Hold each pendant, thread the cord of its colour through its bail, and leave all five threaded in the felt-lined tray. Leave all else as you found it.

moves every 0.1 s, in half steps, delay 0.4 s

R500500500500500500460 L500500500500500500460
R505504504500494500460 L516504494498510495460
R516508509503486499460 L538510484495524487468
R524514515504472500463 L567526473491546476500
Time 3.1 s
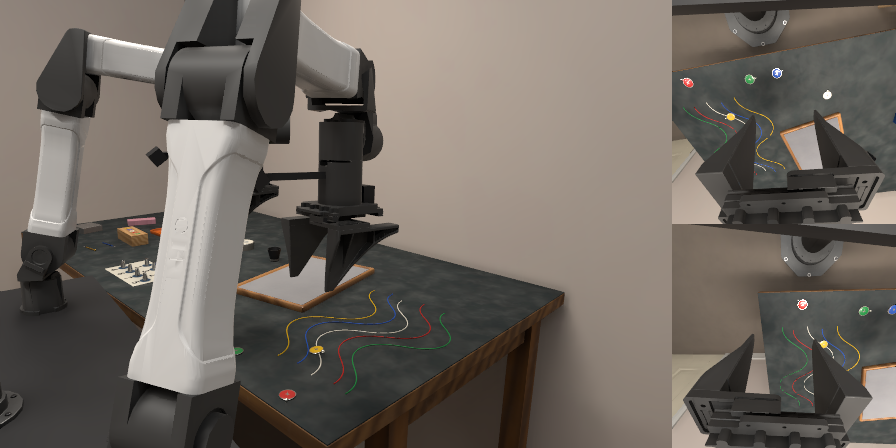C513 R492552403500600501439499579075 L450550455500600501440500580075

R533520519504462500500 L593548461490566469500
R537532519504454500500 L608570457491580463500
R537544515503450499500 L612586452493586457500
R539550516503448499500 L607598452496586456500
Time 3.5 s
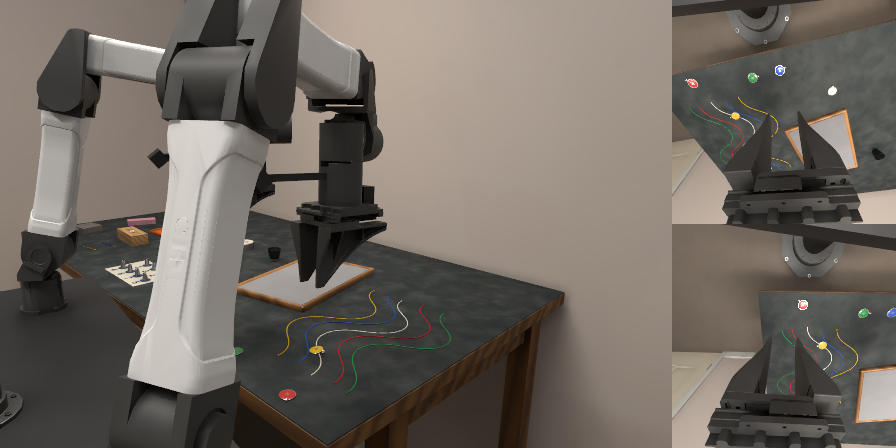C513 R493553403500600502435499576020 L453551454505600499446503584034

R540556514503448499500 L600606453500582456500
R539564511502448501500 L595614455503578455500
R539572511500448500500 L588620457505574456500
R533568510500454500500 L574614463506564463500
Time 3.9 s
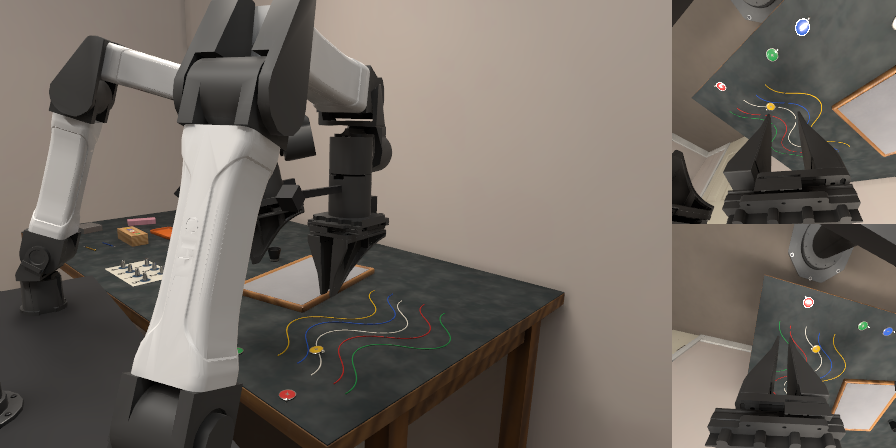C513 R499558405500600504417498556012 L472562447526596488491515598034

R525560507500462500500 L555598470504550471500
R516542503500476500500 L531570479504532482500
R509528500 L513542486501518492500
R503516497499496502500
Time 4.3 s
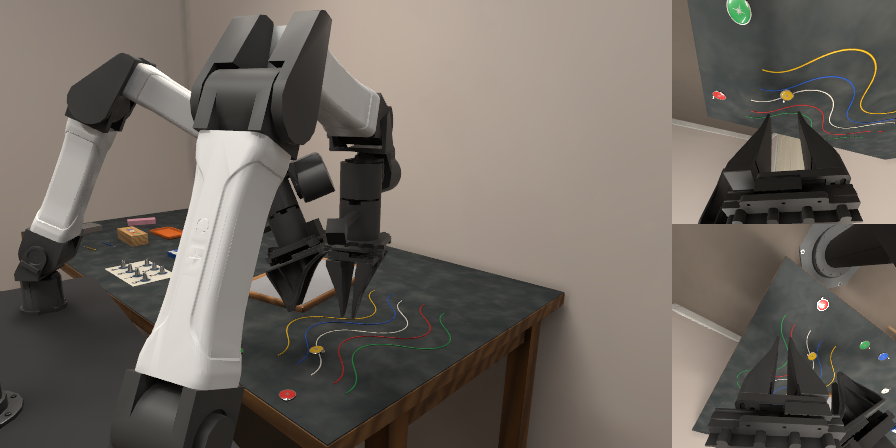C513 R506567408500600506404499528012 L489580440543587475538508592034

R502512496
hold
L499510493500504496500
L503500493501506487500
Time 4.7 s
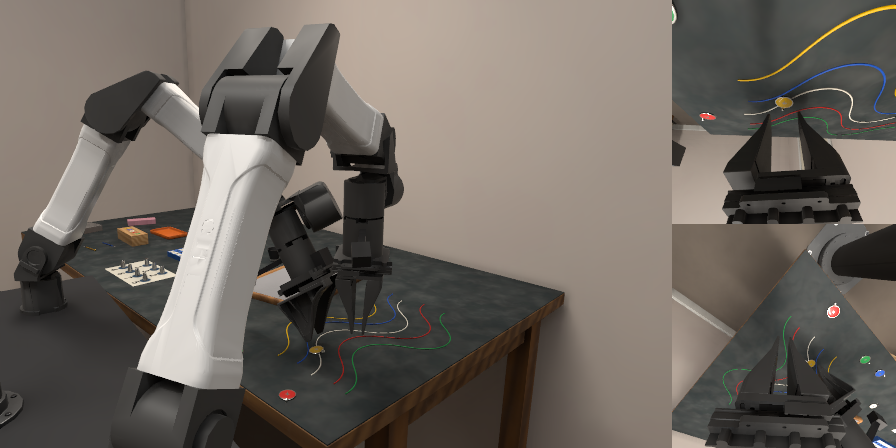C513 R508572409501600507401500515012 L495589438548582469554500584034

L506500492501510478500
L510498487503514470500
L511506485503514470500
L510522487501512478500
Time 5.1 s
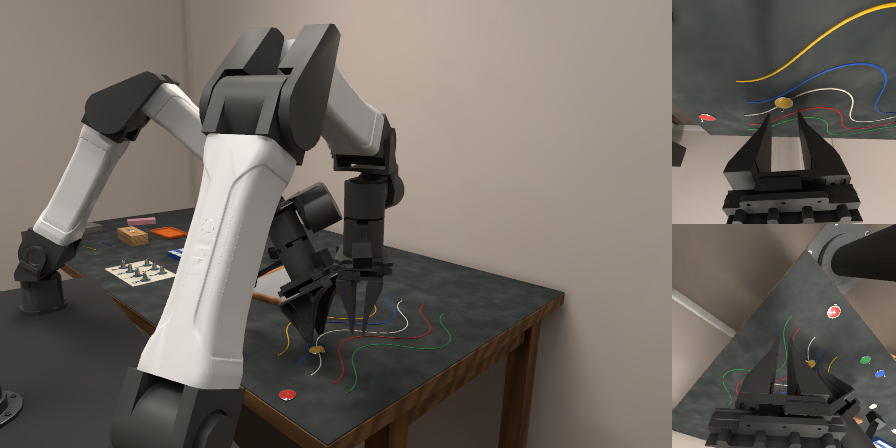C513 R508573409501600507401500514012 L496589438549582469554499584034

L506526492
L505526494
L502528495
hold
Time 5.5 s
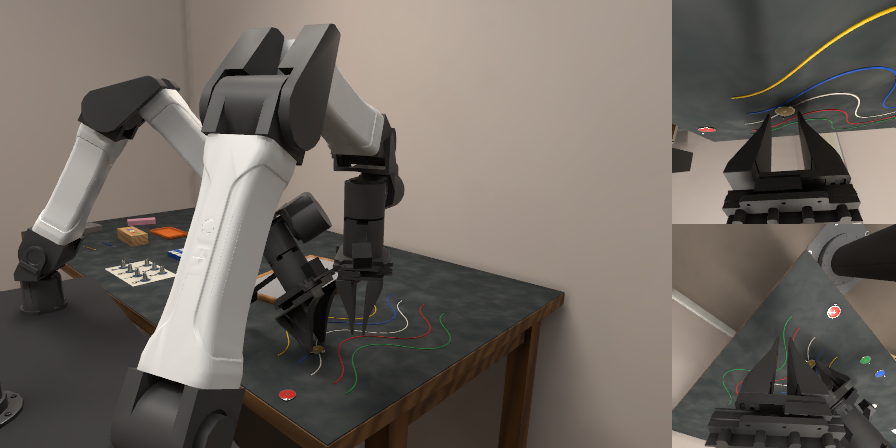C513 R508573409501600507401500514012 L496593437556576467559491580034

L492528494
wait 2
L493516497501502503500
L493498501502500501500
L492488503
L488482501503500499500
L489486499
L495494502
L499504502503500499500
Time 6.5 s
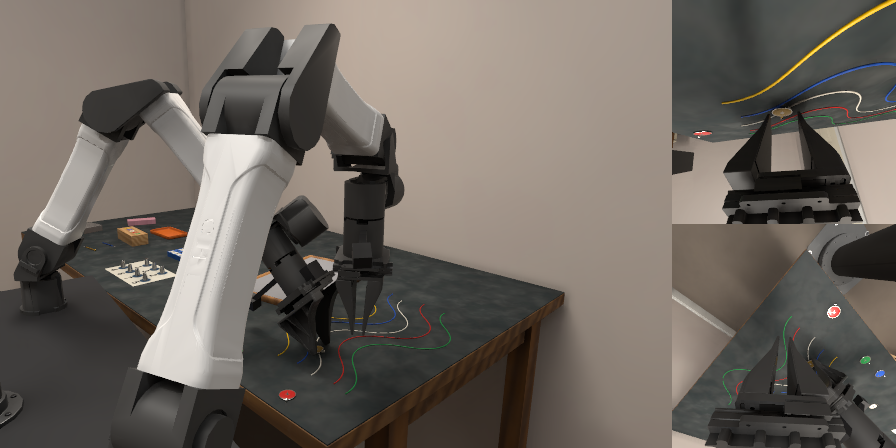C513 R508573409501600507401500514012 L498593437560573467559488580034

L502514501
L502520501
L502524501
L497526501
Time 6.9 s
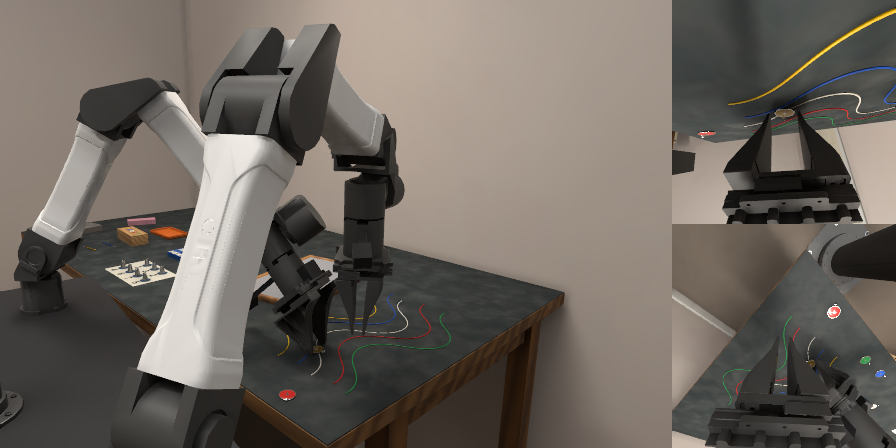C513 R508573409501600507401500514012 L496593437559573467559488580034

hold
hold
R501506498 L496524500503500503488
R501500498500500500500
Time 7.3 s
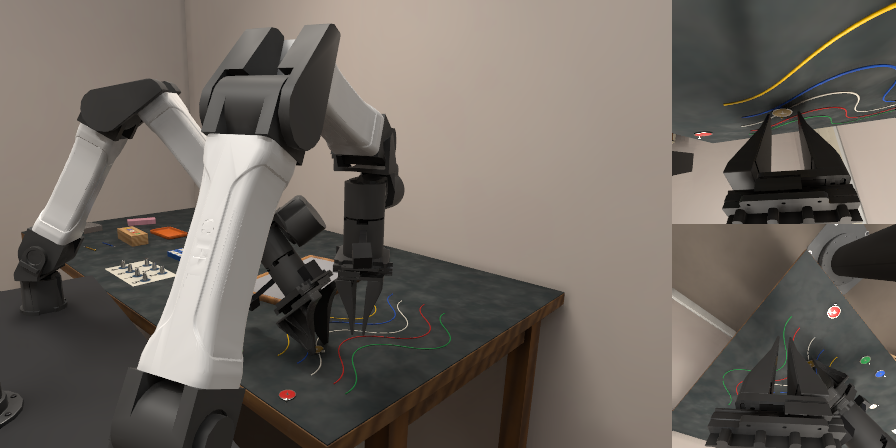C513 R508573409501600507401500514012 L497593437561572467559487580034

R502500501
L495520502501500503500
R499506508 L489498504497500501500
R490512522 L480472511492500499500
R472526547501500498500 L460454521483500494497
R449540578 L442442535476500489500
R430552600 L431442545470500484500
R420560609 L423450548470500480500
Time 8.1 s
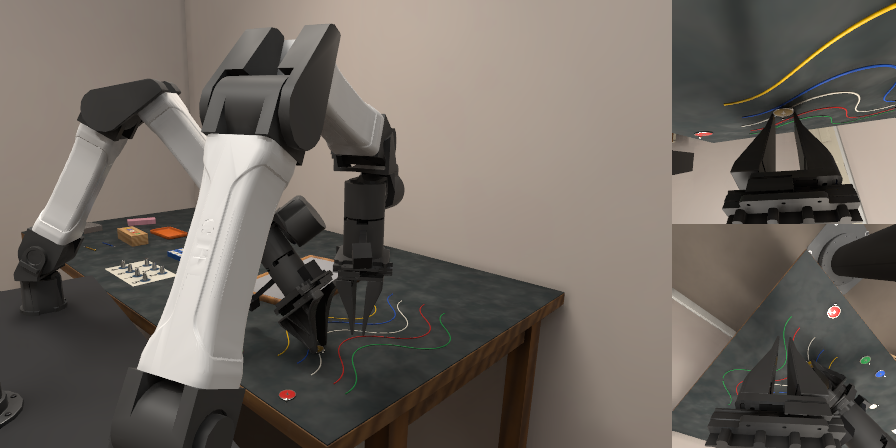C513 R508573409501600507401500514012 L497593438561572467559487580024

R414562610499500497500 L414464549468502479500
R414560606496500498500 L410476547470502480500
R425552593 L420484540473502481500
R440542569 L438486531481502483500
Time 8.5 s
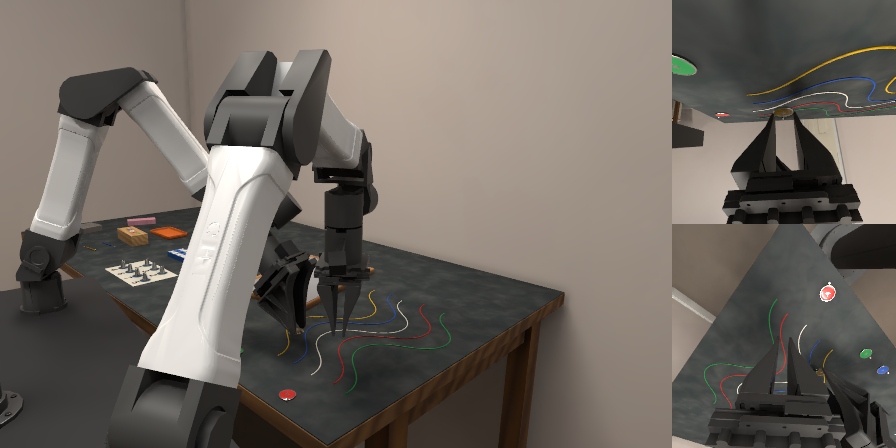C513 R499579422501600507401500514012 L487586444564564457558496581024

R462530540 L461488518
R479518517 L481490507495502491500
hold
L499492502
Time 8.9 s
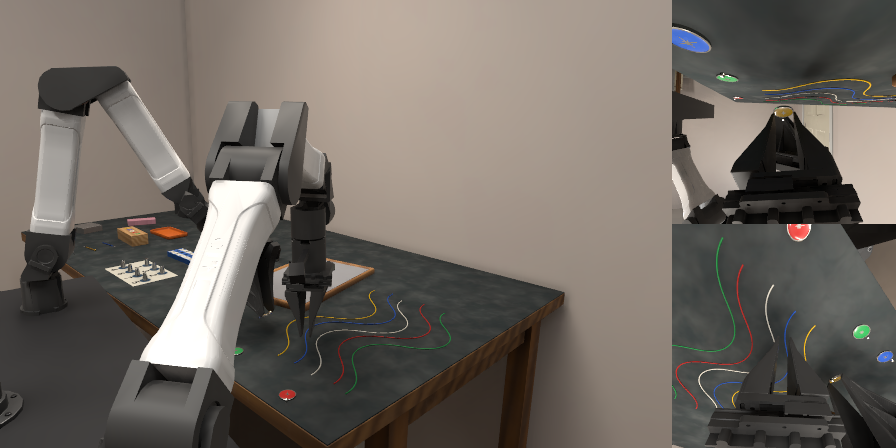C513 R486588440502600508401500514012 L472583452570549448558505581024

R498508499
R492504503502500501500
R486500507507500503500
R479504508510500502500
R474508508512500503500
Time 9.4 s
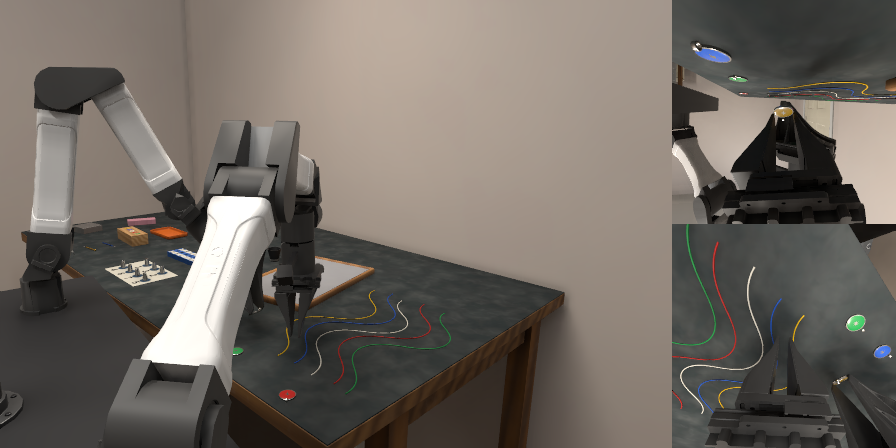C513 R482590443501600507401500514012 L469582453571545446559506581024

R476518509509500504500
R481528507505500502500
R489526506
R492522503
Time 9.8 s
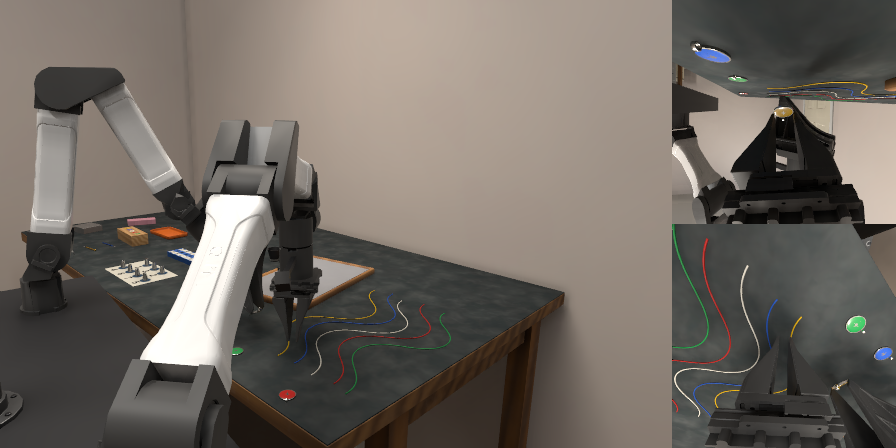C513 R481592444500600509401499514012 L469582453571545446559506581024

R492522503
hold
hold
R496498505504500500500
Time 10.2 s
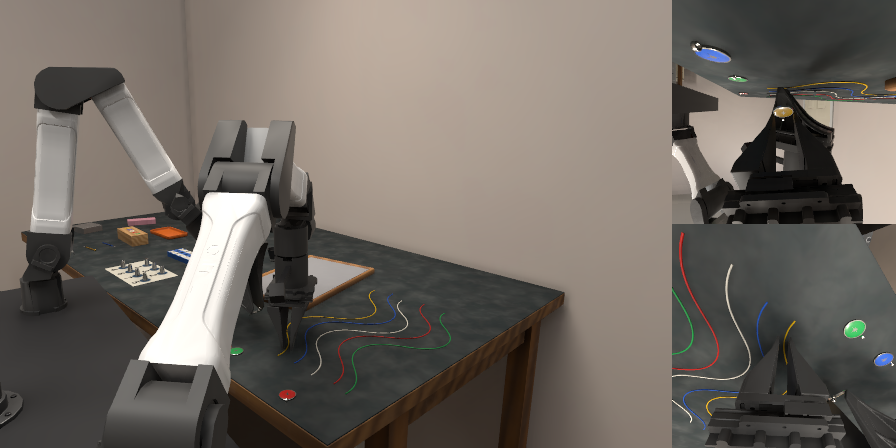C513 R479596444499599511401498514012 L469582453571545446559506581024

R499476508
R499468508504502500500
R498466510507502499500
R497476516509502500500
R499490517
R499506513505502498500
R499520508503502499500
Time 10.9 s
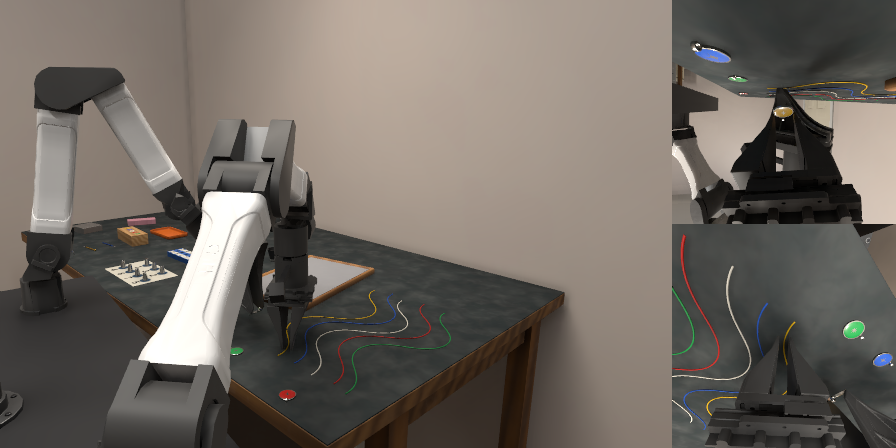C513 R479595443500599510401498514012 L469582453571545446559506581024

R497524501
R497528497
hold
hold
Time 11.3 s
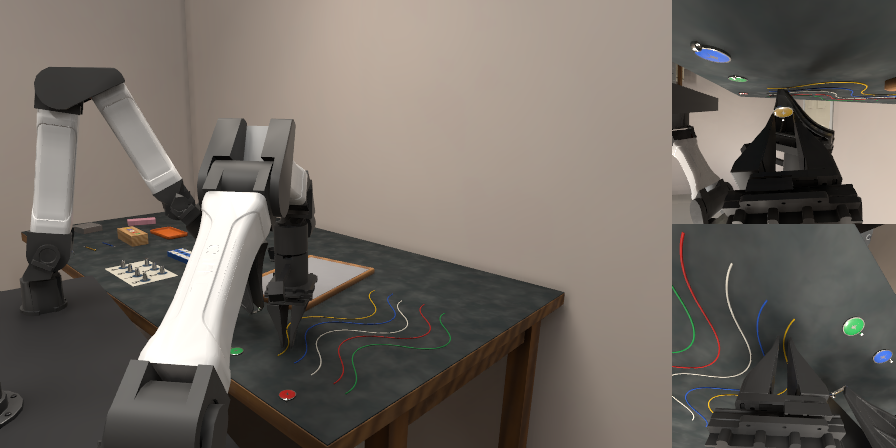C513 R479595445500599512401498515012 L469582453571545446559506581024

R497524492496500500494 L501496503501500498500
L501498503
hold
R500524491496500498495
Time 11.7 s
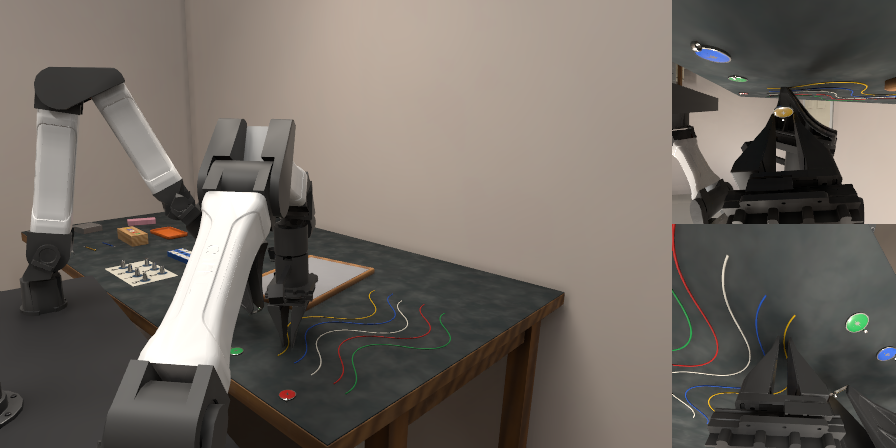C513 R479596446500599514401498515012 L469582453571545446559506581024

hold
R501520492 L504500502500500500500
R505494498499502502500 L508502497501500503500
R508468506503504508500 L515504491504498506500
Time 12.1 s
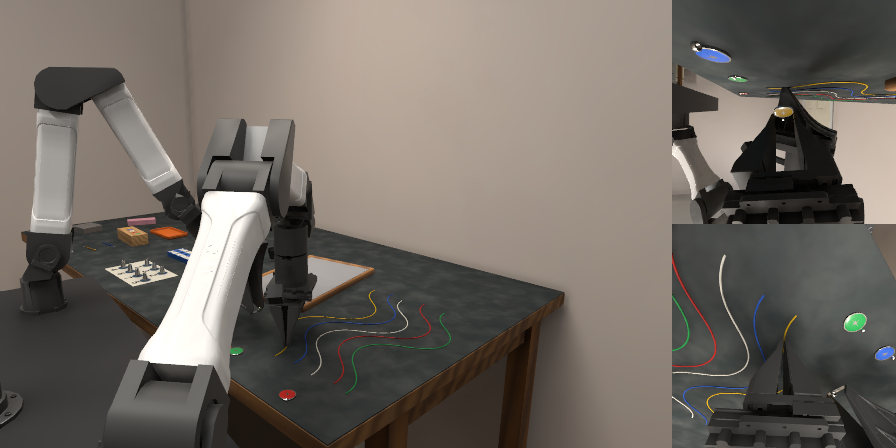C513 R478596446499599514401497515000 L469582453571545446558506581024

R515462511505512528500 L529506480507498510500
R528462520507520547500 L542508466508500512500
R545464527511528567500 L548512462509502513500
R552470526515532577500 L546516466510500511500
R552476526518532581500 L540516474507500510500
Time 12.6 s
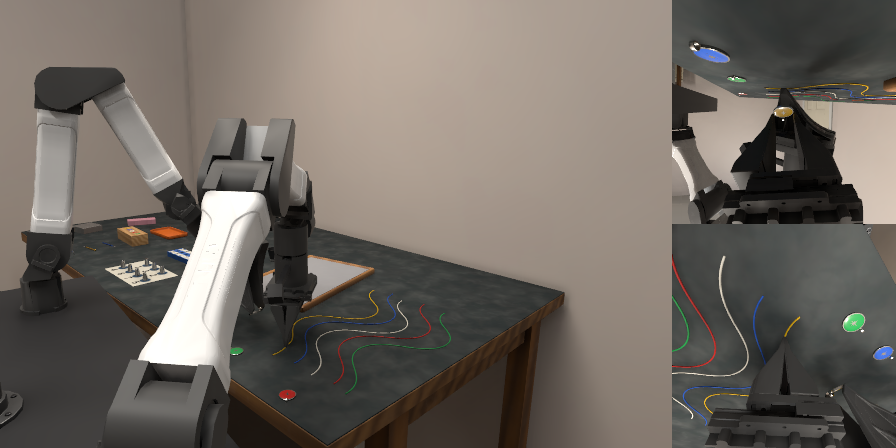C513 R479595446498599514401496516000 L469583452570546446558506581024

R545484523520530577500 L530514483
R531490519514522561500 L521508492
R522492514511516544500 L515506496
R514492513
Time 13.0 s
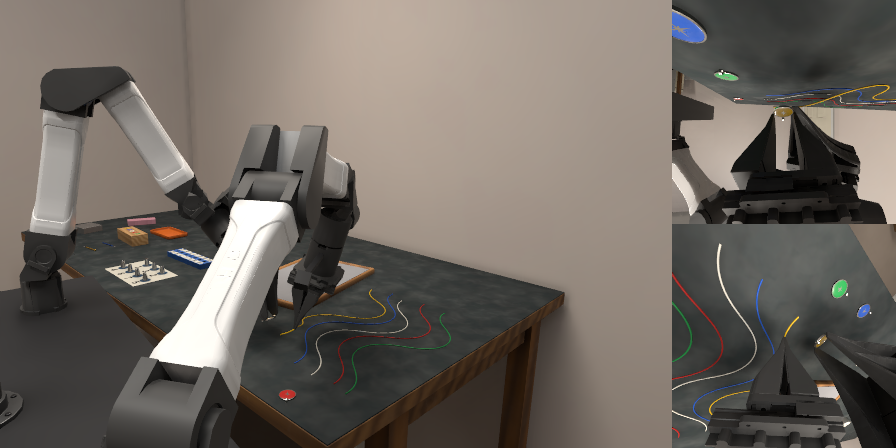C513 R485587450468591525411462526000 L477584447567553449558505581024

hold
hold
hold
R495500506509504495500
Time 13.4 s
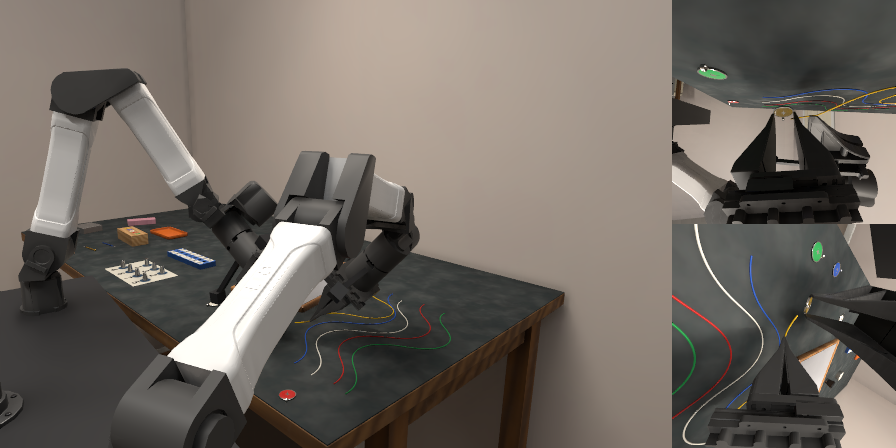C513 R491585454441571539436430531000 L481585445566555449558505581024

R488496512518508484500 L503504497
R484490510529512474500
R479476512537512471500
R480470511535510476500 L503502499
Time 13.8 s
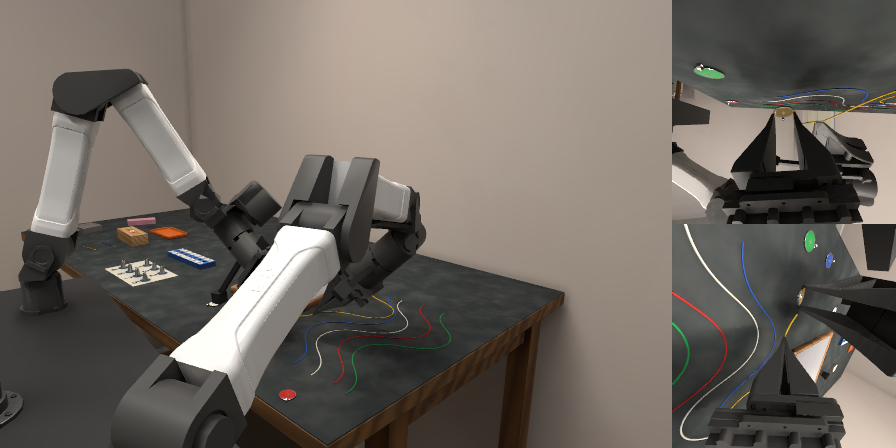C513 R492584455440568542439427530000 L481585445566555449558505581024

R483474503525506485500
R489488499513504491500
hold
hold
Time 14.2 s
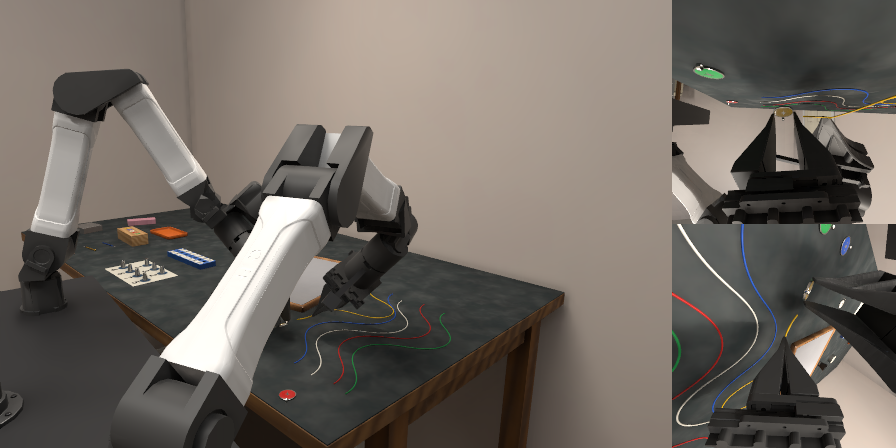C513 R489587456450569552433431526000 L481585445566555449558505581024

hold
hold
hold
hold
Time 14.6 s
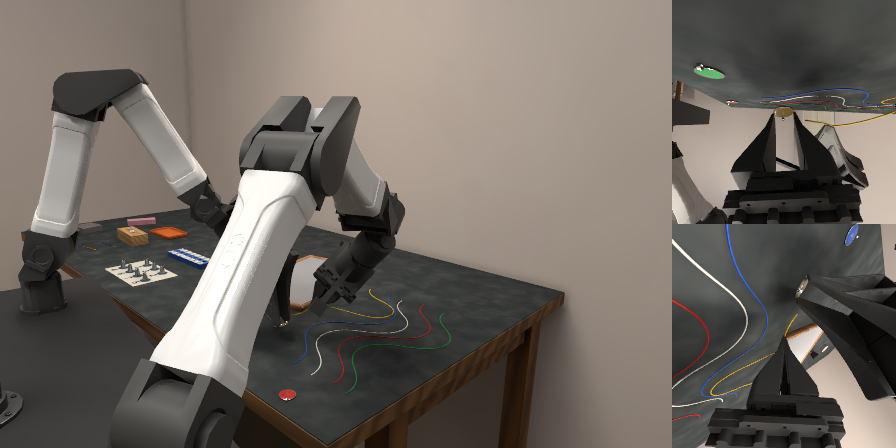C513 R488584457456566561428433520000 L481585445566555449558505581024

R496498500497492503500
R497500501495482506500
R497500507491468509500
R494502508489458510500
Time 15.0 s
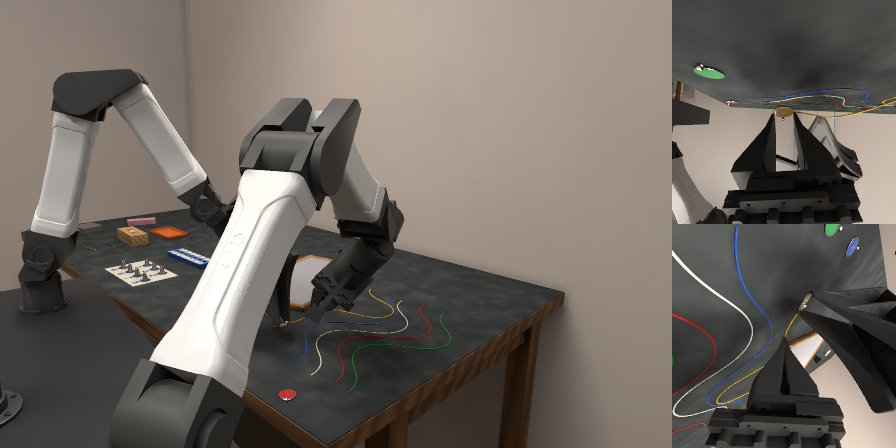C513 R488584456456566561429433521000 L481585445566555449558505581024

R489506499487456509500
R486510487486462511500
R480512480487472509500
R480512482490482508500
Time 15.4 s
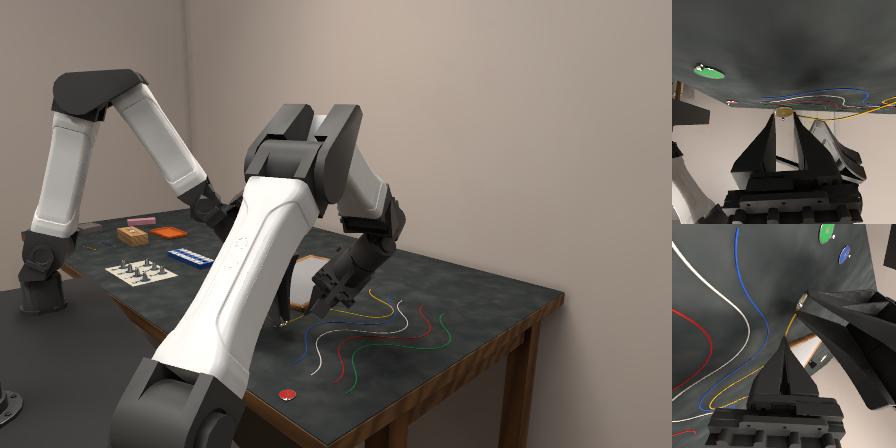C513 R488583456449566555428432516000 L481585445566555449558505581024

R482508487
hold
hold
hold
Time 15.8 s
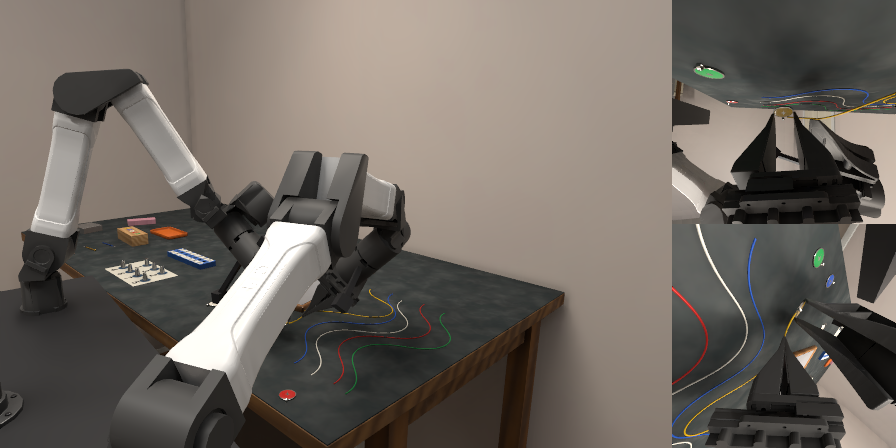C513 R487583457436566540429430503000 L481585445566555449558505581024

hold
hold
hold
hold
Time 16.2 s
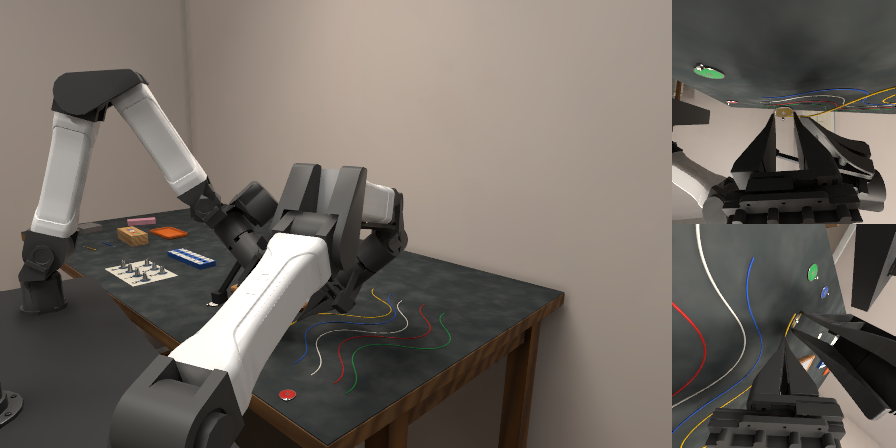C513 R485583454434567535430429504000 L481585445566555449558505581024

hold
R500514500497498501500
R504518502497500501500
R500524500495500502500
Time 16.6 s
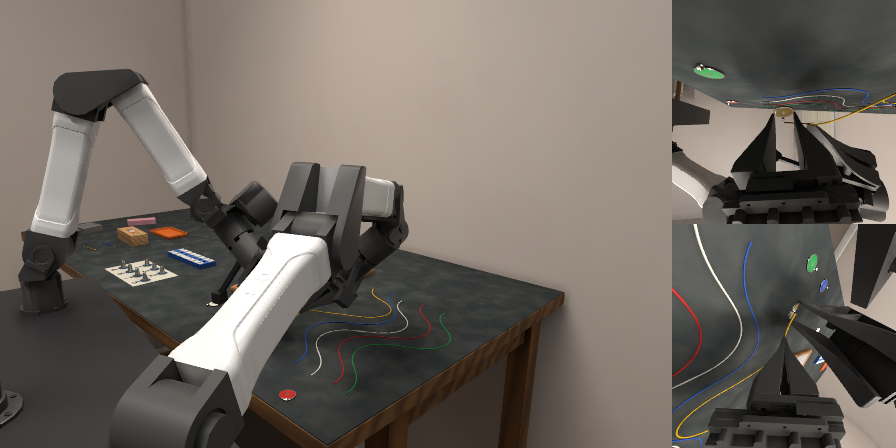C513 R485583455434567536430429503000 L481585445566555449558505581024

R496524498
hold
R501514498
hold
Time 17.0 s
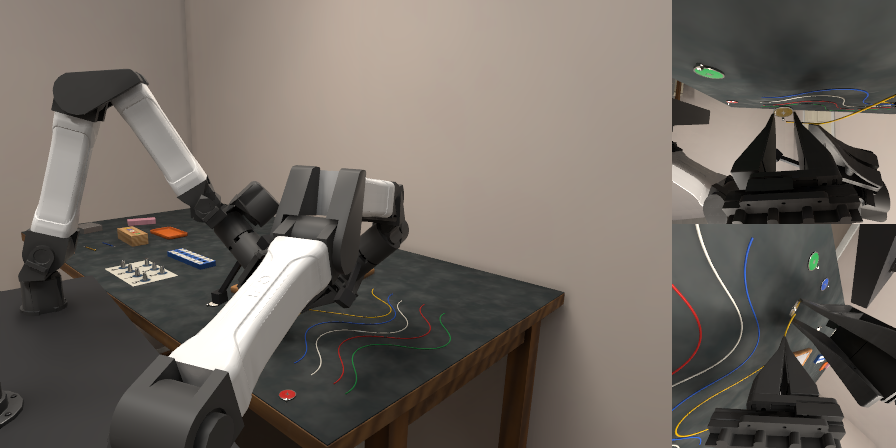C513 R486584455434567536430429503000 L481585445566555449558505581024

hold
R497508497495502502500 L500504500498494505500
R498504499495504502500 L500504500494490508500
R497502501495504502500 L498504499493488510500
R497502501495504502500 L498504499494490508500
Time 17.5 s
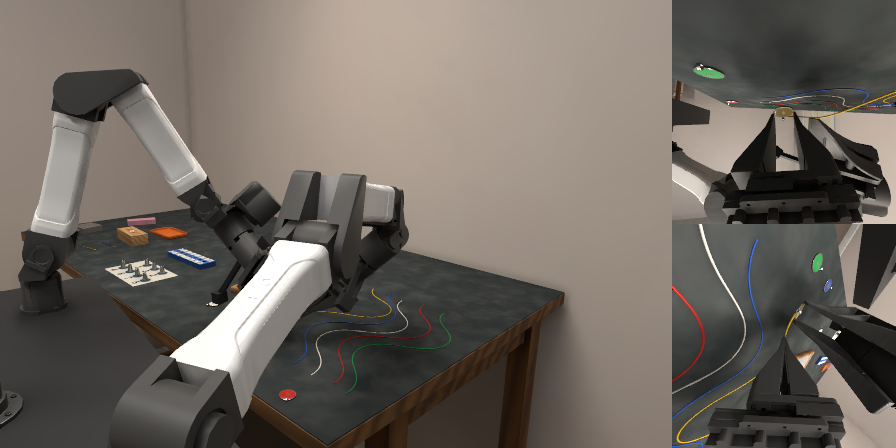C513 R486585456434567535430429503000 L481585445566555449558505581024

L500502500495492506500
hold
R500506500497502501500
hold
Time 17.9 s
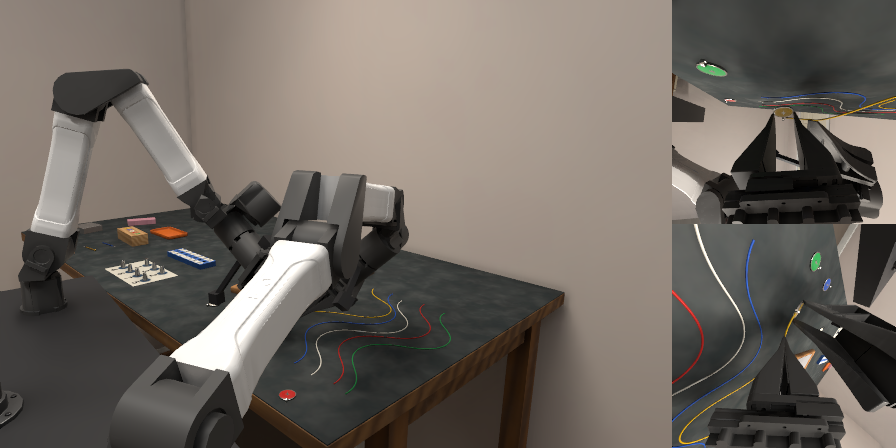C513 R485585455434567535430428506000 L481585445567556451554510584024

hold
R498506499 L505498502500496500500
L508496506501494498500
L512496508504496495500
L512496508508500493500
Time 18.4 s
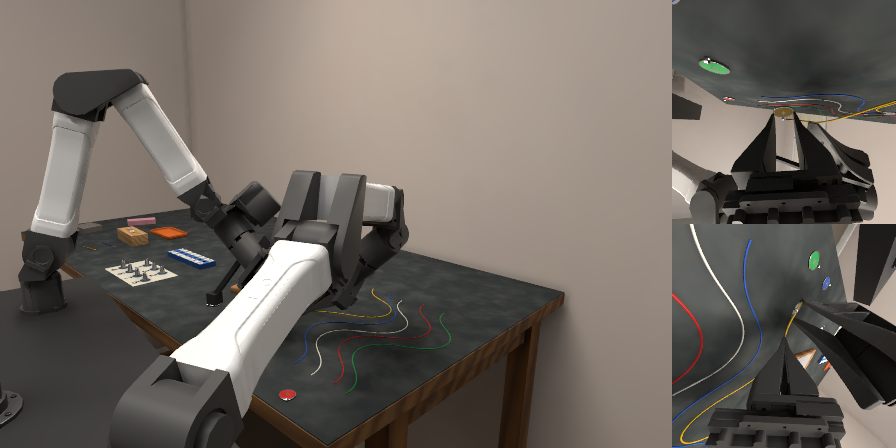C513 R486585456434567536431428507000 L481585445567556451552512585024

L513498510504502495500
L515502511
L519502511500502500500
L519502515499502502500
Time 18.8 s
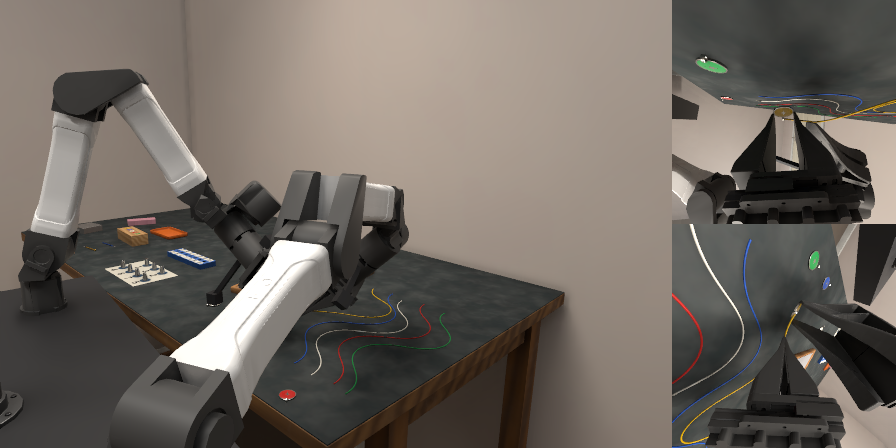C513 R485585456434567535431428507000 L482585446568556452551511586024

L518500519
L515502520
L514500517
L512500517
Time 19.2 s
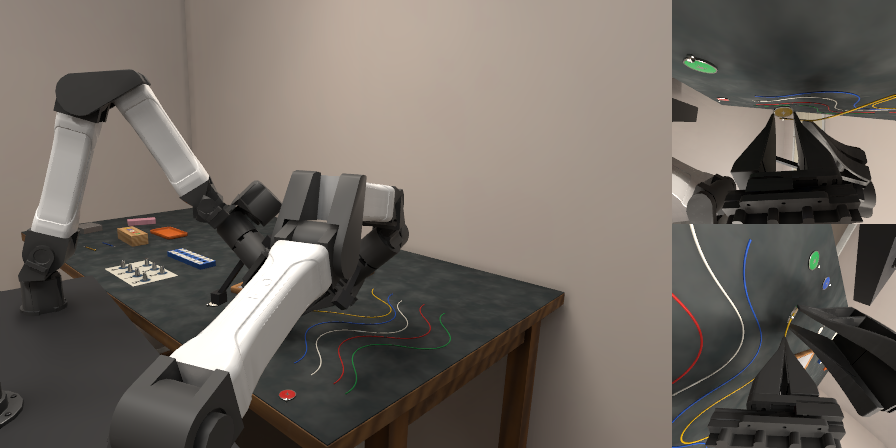C513 R485585456434567535431428507000 L483585447568556453551509585024

hold
hold
hold
L499496511501500498500
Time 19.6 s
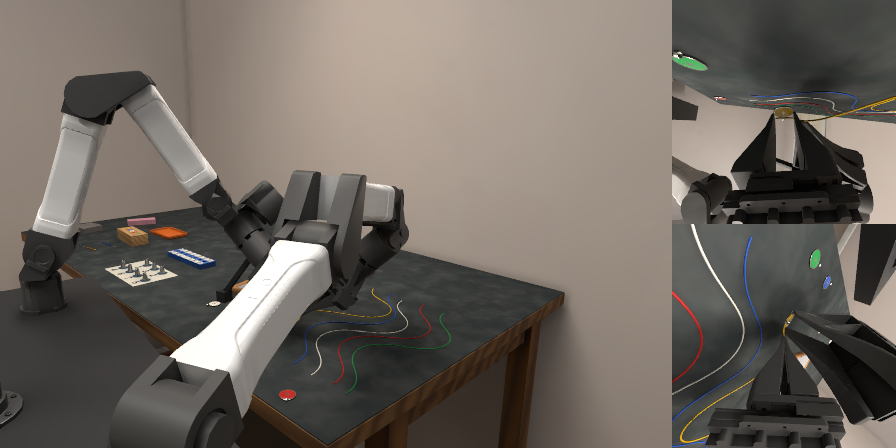C513 R486585456435567536431428506000 L485586449566557451553511584024

L490494507500500500500
L495498511500500500500
L501502516500500500500
L507502519
L510500516
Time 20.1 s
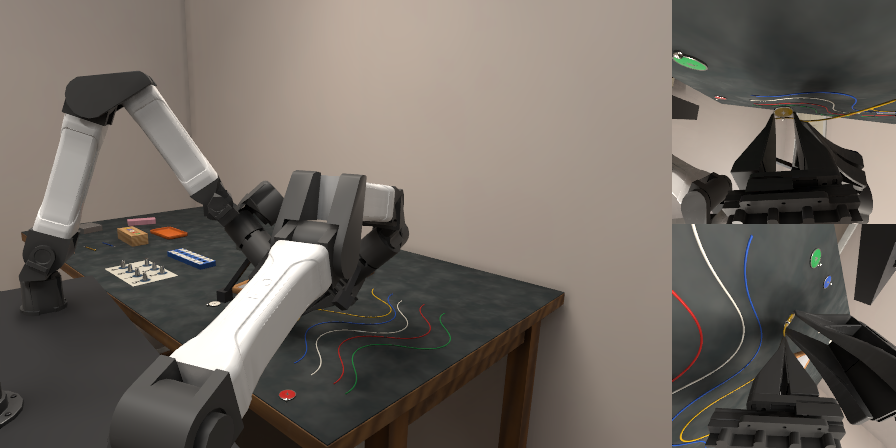C513 R486585456435567536430428506000 L484586449566556450553512584024

L510500511
hold
L505502504
L505502504
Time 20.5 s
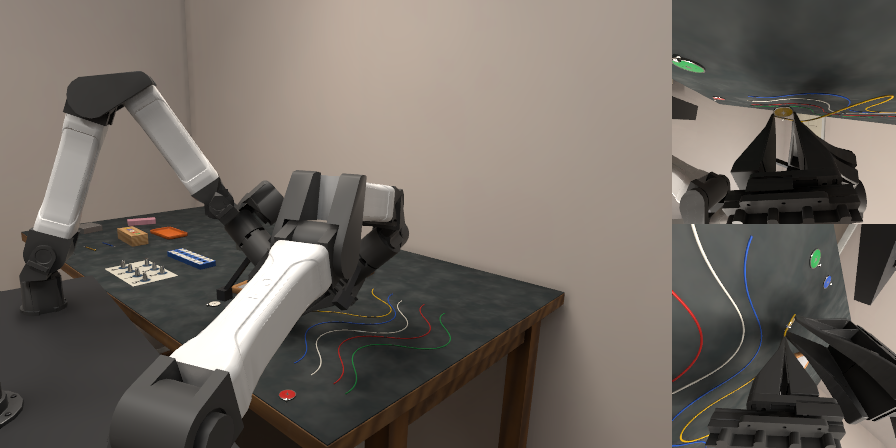C513 R486585456435567536431428506000 L484586451566556451553512584024

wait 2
R498500499497500501516
R499496502500500500500
R504492502502500501500
R502486501
hold
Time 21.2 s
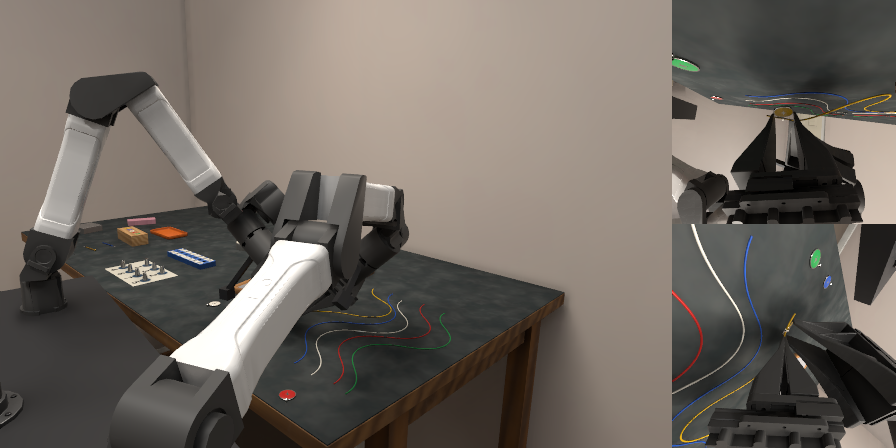C513 R486585456435567536431428506000 L485586452566556451553512584024

R499490502502498501500
hold
hold
R498504495497512503500
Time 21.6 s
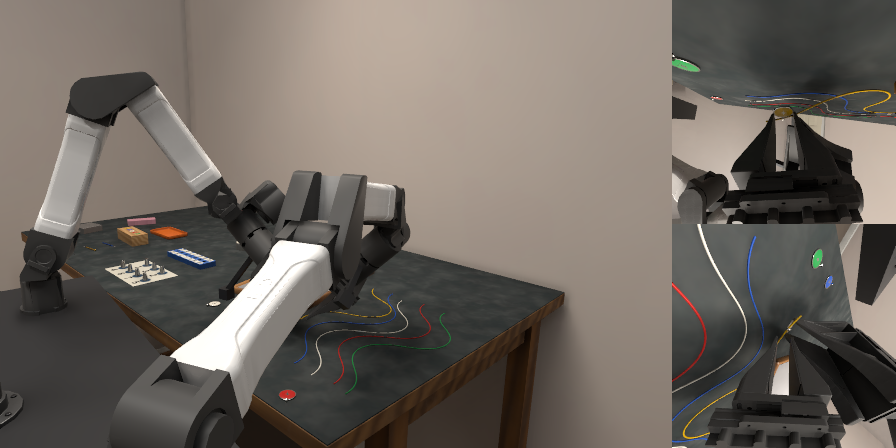C513 R487584456435567536430429506016 L485586452566557451553512584024

R495504487494524504500
R487502474490542507500
R486492474492554507500
R486490478494554508500
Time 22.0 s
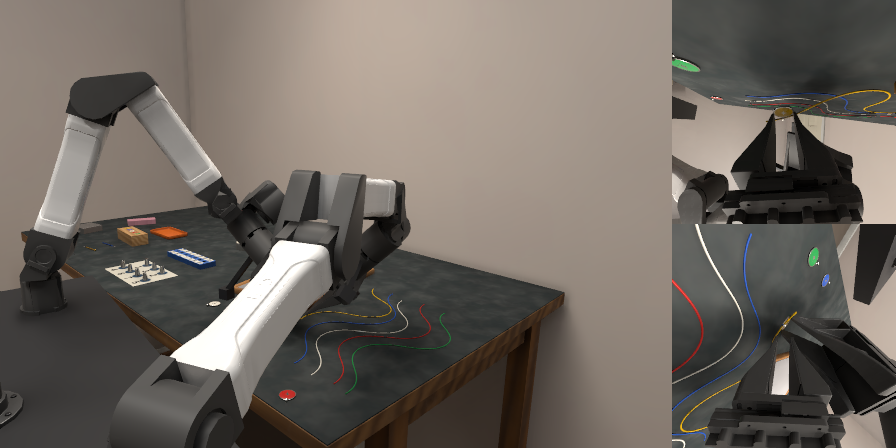C513 R487582456436567537429429505016 L485586452566557451553512584024

R488490483497546507500
R493488492500528504500
hold
hold
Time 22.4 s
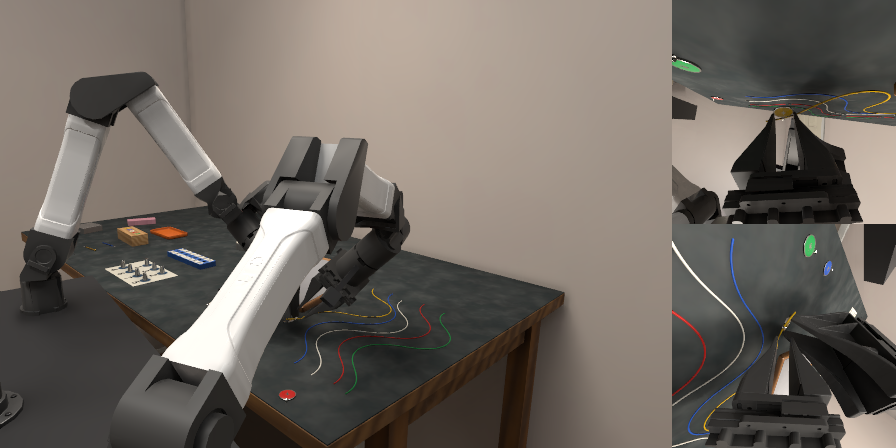C513 R485586452441568544436428525016 L485586452566557451552513584024

hold
R501494494502500501500
R500496487
R496496480
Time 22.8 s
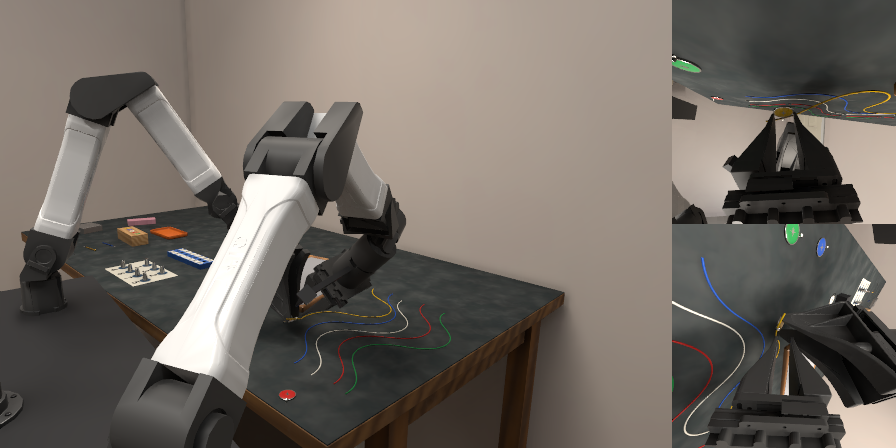C513 R483586450448567552445427540016 L485586452566557451552513584024

R496494476504500502500
R494492475
R487498466499500502500
R482504461
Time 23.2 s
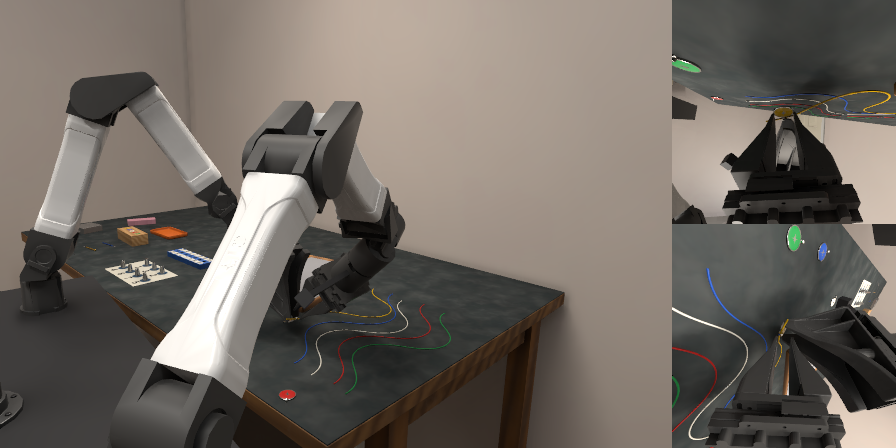C513 R483586450448567553445426539016 L485586452566557451552513584024

R482510457
hold
R484514462
hold
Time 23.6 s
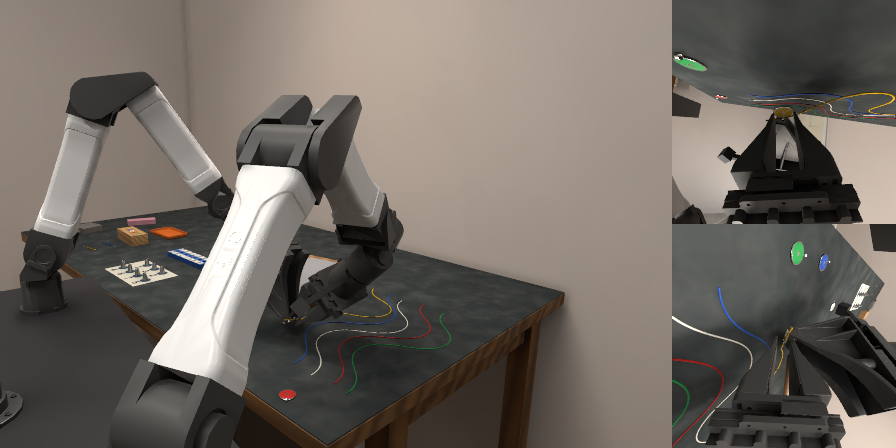C513 R483584449449565557443425535016 L484586450565556448554515583024

hold
R493502481493498506500
R502492496501498503500
R504484500504498502500
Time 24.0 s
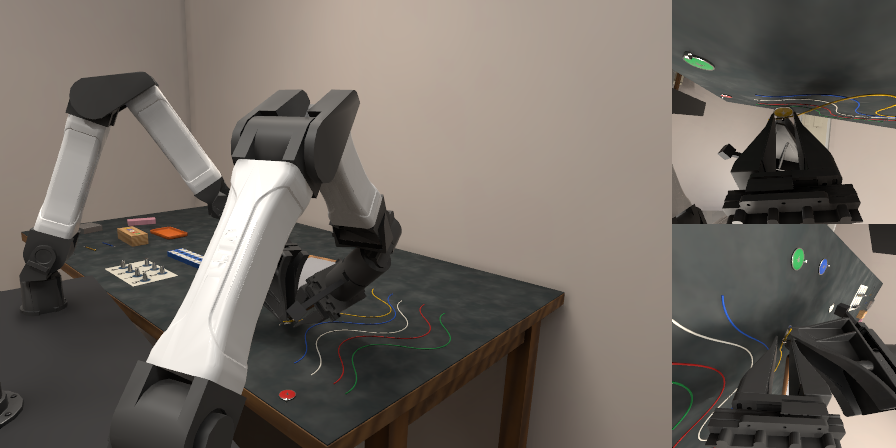C513 R482584448450564559443425533016 L484586449563556446555516582024

R507478499
R507478499
hold
R503480499504500502500
hold
R502482501
hold
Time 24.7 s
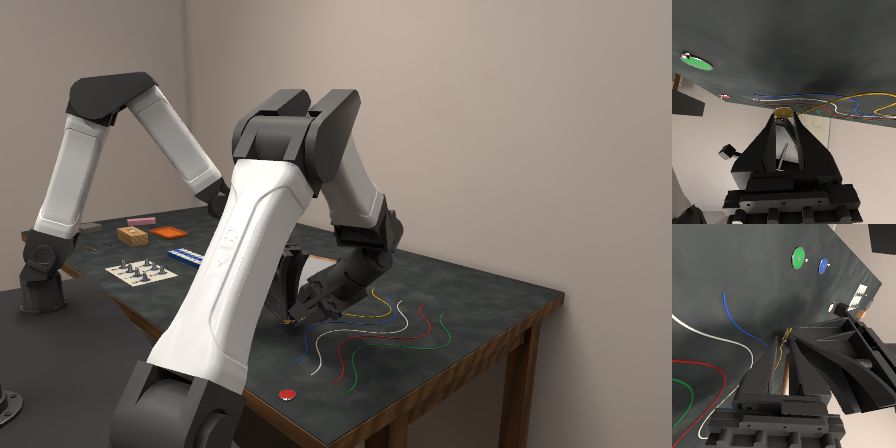C513 R483583448450563559443425532016 L484586449564556447555515582024

R500484500
R496488498
R491492496502500501500
R489492495
R489488495
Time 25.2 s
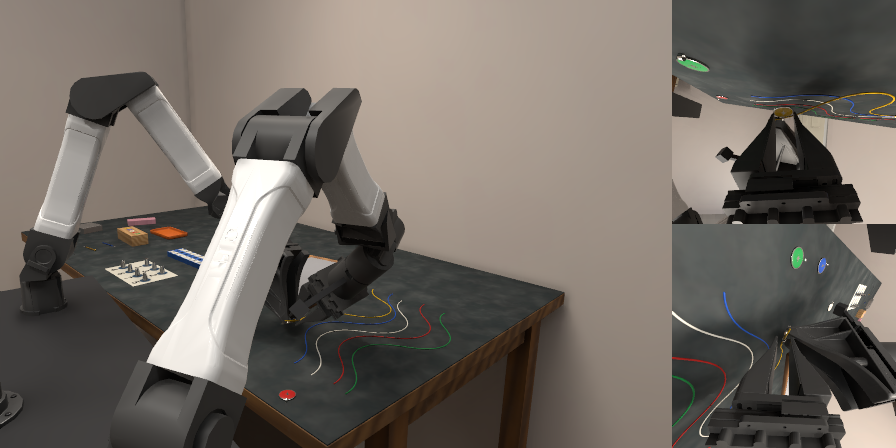C513 R483583448450563559443425533016 L484586450564557448554515583024

R488486497503500499500
R487486499
R488488501
hold
